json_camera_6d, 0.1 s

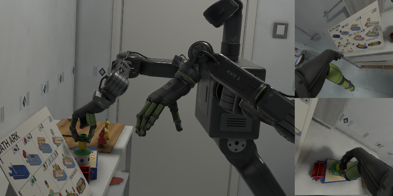R -214 134 1636, -6 98 20, -93 -13 33, 24, tips 15 28 124, 24 67 125, 6 66 125, -10 43 56, -22 42 50. L 33 81 1299, -5 98 20, 90 -4 42, 96, tips 15 12 123, 21 -106 124, 4 -106 125, -13 -107 122, -28 -104 102. Base. Camera 613, 6 -98 -21
{"right": {"position": [-0.214, 0.134, 1.636], "rotation": [-0.351, 0.168, -0.921, -0.934, -0.130, 0.333], "gripper": 0.024, "thumb": [0.015, 0.028, 0.124], "index": [0.024, 0.067, 0.125], "middle": [0.006, 0.066, 0.125], "ring": [-0.010, 0.043, 0.056], "little": [-0.022, 0.042, 0.050]}, "left": {"position": [0.033, 0.081, 1.299], "rotation": [-0.423, -0.208, 0.882, 0.905, -0.038, 0.425], "gripper": 0.096, "thumb": [0.015, 0.012, 0.123], "index": [0.021, -0.106, 0.124], "middle": [0.004, -0.106, 0.125], "ring": [-0.013, -0.107, 0.122], "little": [-0.028, -0.104, 0.102]}, "base": [0.000, 0.000, 0.000]}

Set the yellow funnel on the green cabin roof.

{"right": {"position": [-0.214, 0.134, 1.635], "rotation": [0.046, 0.196, -0.980, -0.997, -0.050, -0.057], "gripper": 0.036, "thumb": [0.015, 0.019, 0.124], "index": [0.024, 0.074, 0.125], "middle": [0.006, 0.074, 0.125], "ring": [-0.010, 0.041, 0.057], "little": [-0.021, 0.042, 0.050]}, "left": {"position": [0.033, 0.081, 1.298], "rotation": [-0.423, -0.208, 0.882, 0.904, -0.038, 0.425], "gripper": 0.096, "thumb": [0.015, 0.012, 0.123], "index": [0.021, -0.106, 0.124], "middle": [0.004, -0.106, 0.125], "ring": [-0.013, -0.107, 0.122], "little": [-0.028, -0.104, 0.102]}, "base": [0.000, 0.000, 0.000]}
